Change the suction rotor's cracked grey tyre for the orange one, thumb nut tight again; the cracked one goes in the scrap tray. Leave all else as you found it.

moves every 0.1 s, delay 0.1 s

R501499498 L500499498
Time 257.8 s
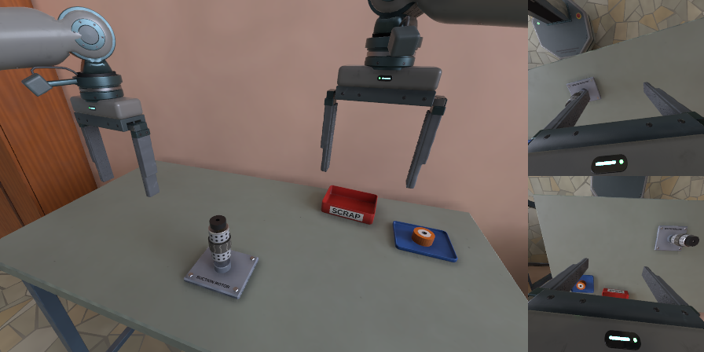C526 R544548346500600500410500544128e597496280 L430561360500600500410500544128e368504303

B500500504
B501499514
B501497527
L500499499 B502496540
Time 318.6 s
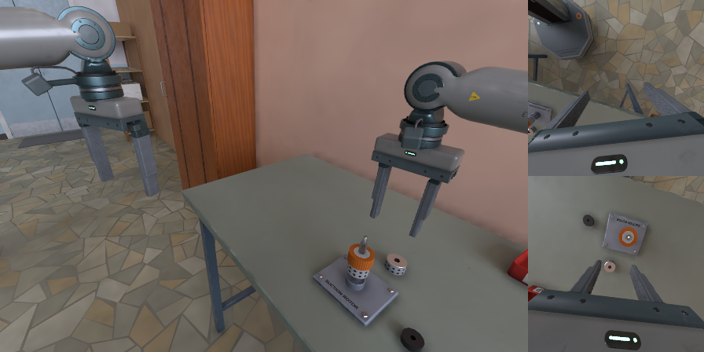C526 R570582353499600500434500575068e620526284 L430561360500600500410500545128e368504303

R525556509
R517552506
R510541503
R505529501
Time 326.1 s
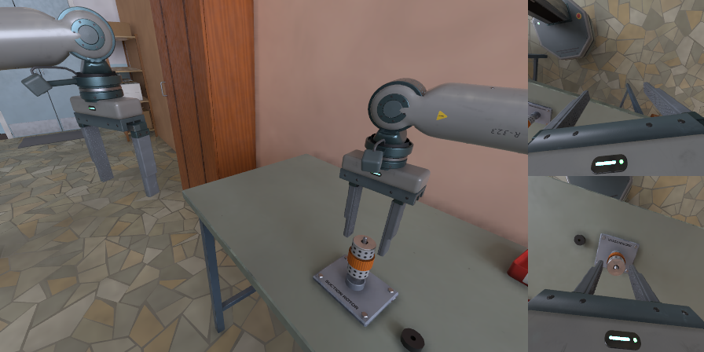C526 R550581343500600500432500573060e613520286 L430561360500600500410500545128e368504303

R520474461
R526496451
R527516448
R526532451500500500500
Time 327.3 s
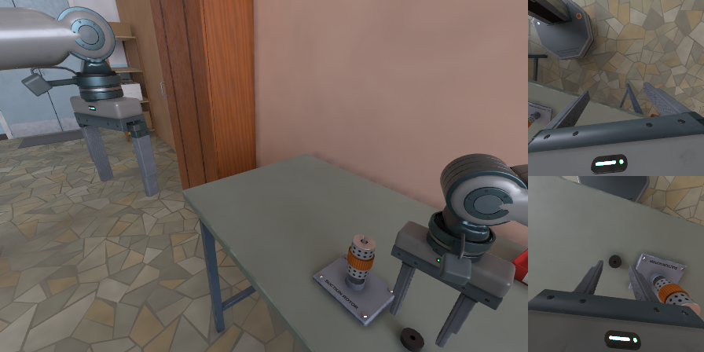C526 R565605315500600500432500573060e636531269 L430561361500600500410500545128e368504303

hold
hold
hold
hold
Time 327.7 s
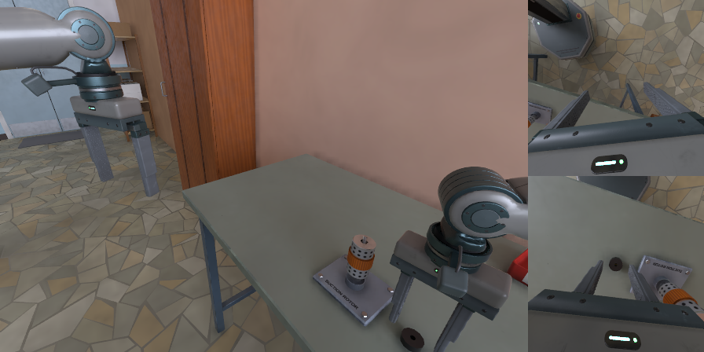C526 R565608314500600500432500573060e637534269 L430561360500600500410500545128e368504303

R501507499
R501515499
R501520499
R500519500
R500513499
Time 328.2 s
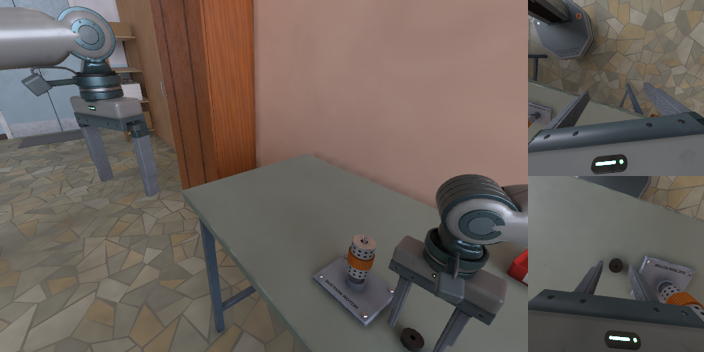C526 R566613314500600500432500573060e637537270 L430561360500600500410500545128e368504303

hold
hold
hold
hold
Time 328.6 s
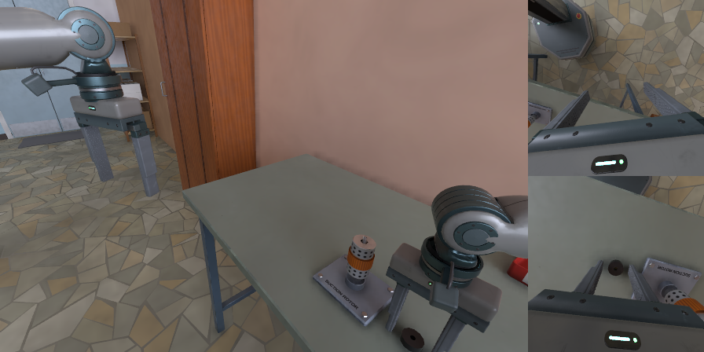C526 R565615314500600500432500573060e637538270 L430561360500600500410500545128e368504303

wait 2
R500500499500500500460
R500500499500500500460
R500499499500500500460
R500499499500500500490
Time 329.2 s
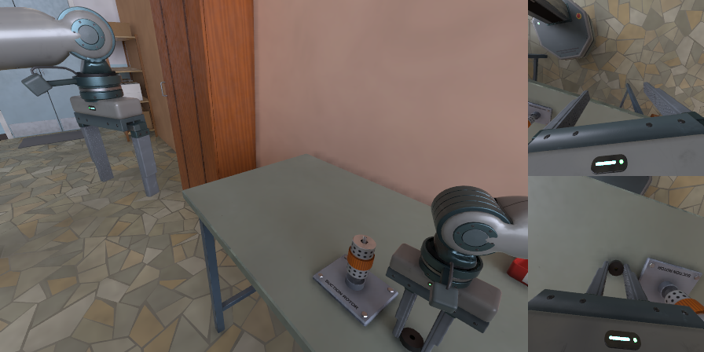C526 R565615315500600500432500573034e637539271 L430561360500600500410500545128e368504303

R501494499500500500490
R501484499500500500490e500489497
R500469499500496500500e498481496
R499451500501490500500e496472494
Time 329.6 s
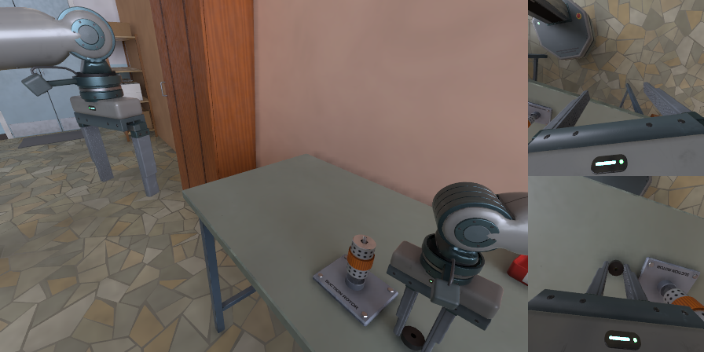C526 R565612315500600500431500573034e637536270 L430561360500600500410500545128e368504303

R496439505500482500500e492469497
R492434514500474500500e486470504
R487436524500468500500e478474514
R482440534500464500500e470478523
